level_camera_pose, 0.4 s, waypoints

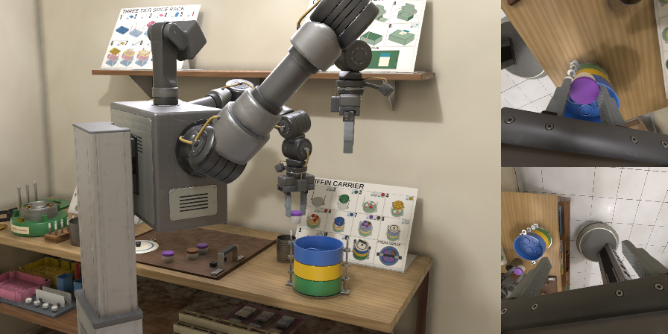R 236 200 1327, 0 100 0, -20 0 -98, 110. L 145 483 1739, 0 100 0, 92 0 38, 41. Camera 715, 0 19 98, 100 0 0
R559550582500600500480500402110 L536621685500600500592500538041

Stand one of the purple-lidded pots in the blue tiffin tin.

L549632676500600500592500538031
